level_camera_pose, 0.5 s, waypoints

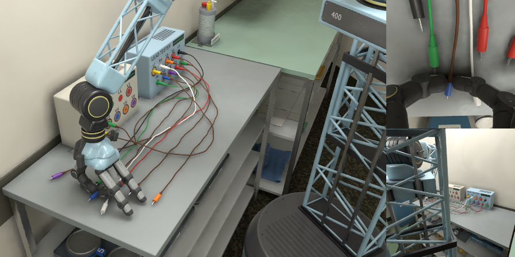R -231 787 795, -1 99 -14, 90 -5 -44, 6, tips 0 -17 156, 30 122 160, 0 12 159, -30 119 162. Base. Camera 790, 2 57 82, 100 -4 0
R442697449499599486590495456006t500500500i500500500m500500500r500500500 B500500500

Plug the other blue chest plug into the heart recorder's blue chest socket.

R443693449500599486590494456000t500502500i500495503m500496498r500499501
